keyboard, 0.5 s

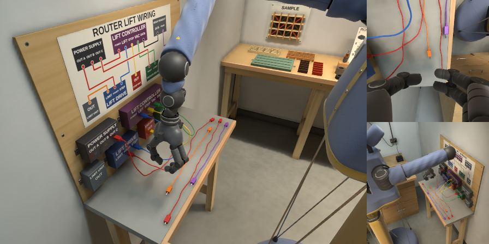R -70 616 590, -13 98 -17, 82 1 -58, 25, tips 0 -24 158, 15 23 160, -15 22 160. Base. Camera 768, 0 58 81, 100 0 0

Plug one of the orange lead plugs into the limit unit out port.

> d12 f89 w13 q11
